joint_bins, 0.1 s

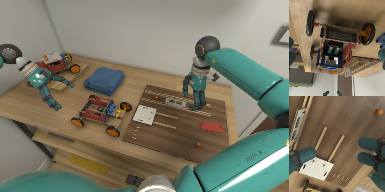R joints 148 99 -107 103 -69 94 17, 470 -386 169, -1 0 -100, -97 -24 1, 55, tips 0 -37 135, 12 36 136, -12 36 136. L joints 114 82 -75 101 -51 69 36, 513 156 139, -4 -57 -82, 100 -7 0, 120, tips 0 69 145, 12 -68 146, -12 -68 146. Torso joints 356. Base. Camera 40 -194 621, 71 -1 -71, 2 -100 3

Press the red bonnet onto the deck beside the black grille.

124 135 129 120 124 129 125 114 128 128 128 128 128 128 128 128 128 128 128 128 128 128 128 128 241 128 128 128 128 128 128 128 128 128 128 128 128 128
